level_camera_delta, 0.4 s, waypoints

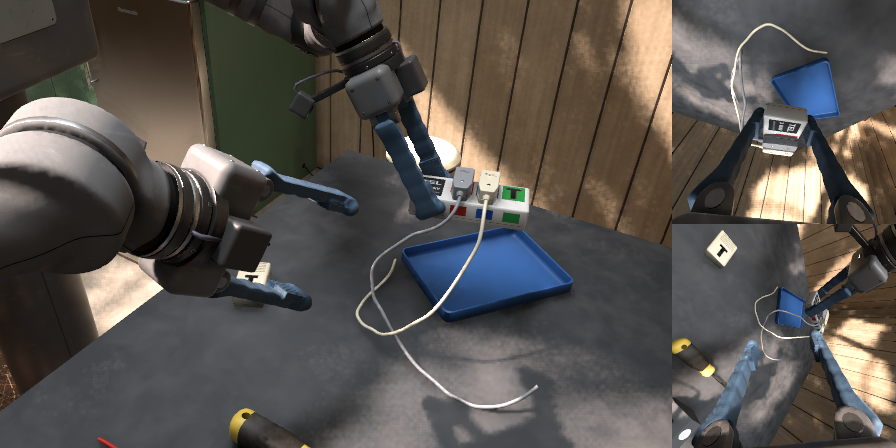R -18 333 437, 54 61 58, 43 -79 43, 80. L 115 377 610, 46 86 -20, 28 8 96, 59. Camera 535, 0 57 82, 100 -1 0

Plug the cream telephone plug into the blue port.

R500501500499502501500 L544572519510454510490
